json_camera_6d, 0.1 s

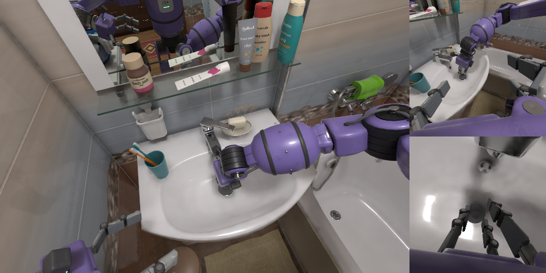R 79 163 747, 0 40 92, 95 -30 13, 34. L -92 192 366, 76 -21 62, 65 33 -68, 128. Camera 1541, -10 -64 -76
{"right": {"position": [0.079, 0.163, 0.747], "rotation": [-0.322, -0.869, 0.375, 0.947, -0.295, 0.129], "gripper": 0.034}, "left": {"position": [-0.092, 0.192, 0.366], "rotation": [0.062, -0.922, -0.382, 0.652, 0.327, -0.684], "gripper": 0.128}}

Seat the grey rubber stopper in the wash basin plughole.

{"right": {"position": [0.077, 0.144, 0.716], "rotation": [-0.322, -0.869, 0.375, 0.947, -0.295, 0.129], "gripper": 0.074}, "left": {"position": [-0.092, 0.192, 0.366], "rotation": [0.062, -0.922, -0.381, 0.652, 0.327, -0.684], "gripper": 0.128}}
